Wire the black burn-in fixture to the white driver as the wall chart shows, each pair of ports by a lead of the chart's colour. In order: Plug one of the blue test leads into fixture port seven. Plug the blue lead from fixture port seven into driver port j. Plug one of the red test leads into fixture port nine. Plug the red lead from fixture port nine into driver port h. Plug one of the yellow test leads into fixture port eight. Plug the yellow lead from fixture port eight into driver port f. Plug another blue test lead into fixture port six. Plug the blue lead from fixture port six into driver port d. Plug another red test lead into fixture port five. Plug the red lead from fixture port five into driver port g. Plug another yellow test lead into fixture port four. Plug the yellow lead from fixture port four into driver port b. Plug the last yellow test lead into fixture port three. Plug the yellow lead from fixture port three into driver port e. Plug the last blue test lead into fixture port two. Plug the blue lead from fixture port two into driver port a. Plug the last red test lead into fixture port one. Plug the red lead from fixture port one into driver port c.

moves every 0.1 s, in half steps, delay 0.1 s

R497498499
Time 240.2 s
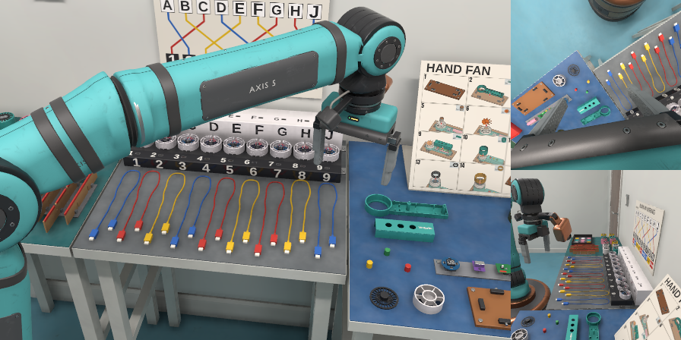C536 R540640438500600500413500549110

B500498501
B499494505
B498488510
B498481515
B497474520
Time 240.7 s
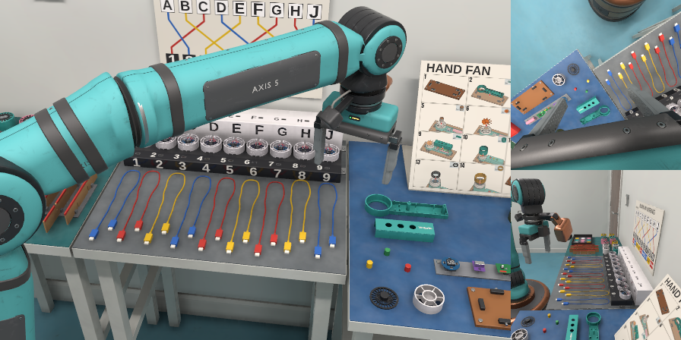C536 R540640439500600500412500547110

B497467525
B496461530
B495455534
B495450539
B495445543
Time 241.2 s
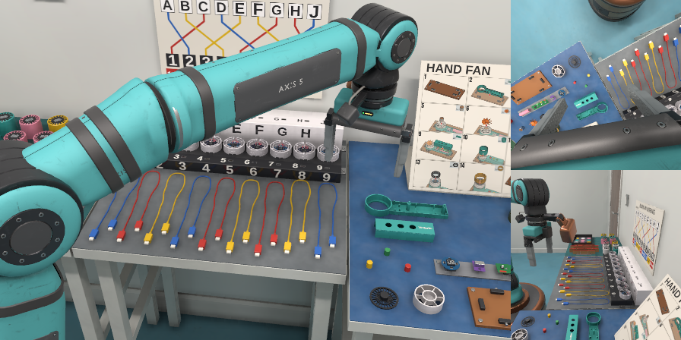C536 R546640443500600500408500538110

B495440546
B494436549
B494432553
B494429556
B494425558
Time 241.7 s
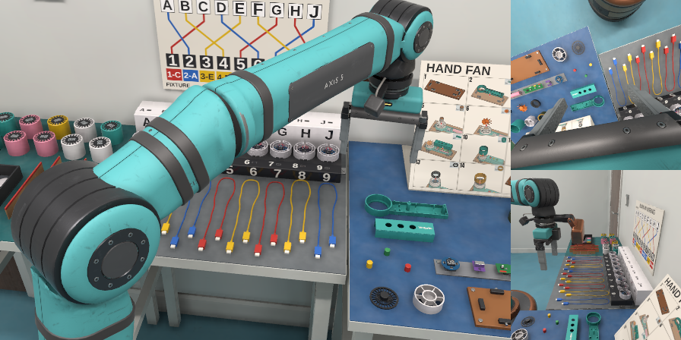C536 R554640451500600500402500522110

B494423559
B494422560
B494421561
B494420562
B494420562
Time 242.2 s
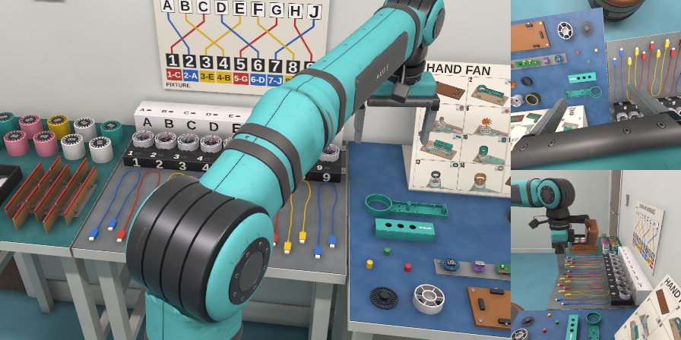C536 R562640463500600500400500501110

B494420562
B494422561
B494423559
B494426557
R498496497 B494428555
